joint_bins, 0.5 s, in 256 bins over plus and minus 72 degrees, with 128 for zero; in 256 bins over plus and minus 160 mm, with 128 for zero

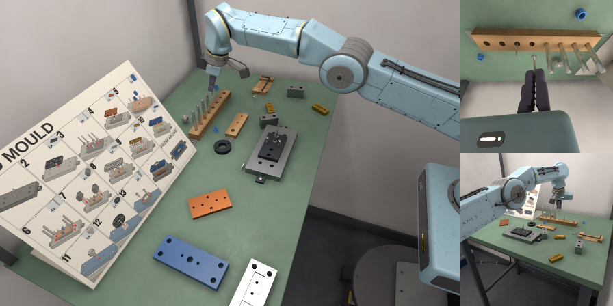R joints 6 70 -3 19 -19 92 -51, 823 -68 110, 25 6 -97, -27 96 -1, 3. Torso joints 516. Camera 440 576 570, 33 -62 -71, -91 -41 -6

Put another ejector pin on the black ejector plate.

130 99 140 176 133 109 102 0 128
